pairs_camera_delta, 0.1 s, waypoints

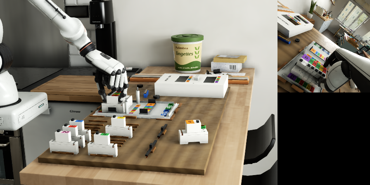R -100 18 1778, 4 96 27, 97 3 -25, 24, tips 21 35 177, 22 96 178, 9 64 89, -14 61 79, -31 59 73. Base. Camera 544, -4 -97 -25

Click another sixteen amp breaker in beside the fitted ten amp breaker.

position x=+0 y=-3 z=-1 rotation rx=-0.1 ry=-0.4 rz=-0.1 grip=+1 thumb thumb_x=+0 thumb_y=-1 thumb_z=+0 index index_x=+0 index_y=+1 index_z=+0 middle middle_x=+0 middle_y=+0 middle_z=+0 ring ring_x=+0 ring_y=-1 ring_z=+0 little little_x=+1 little_y=+0 little_z=+1 | base forward=+0 left=+0 turn_left=+0.0
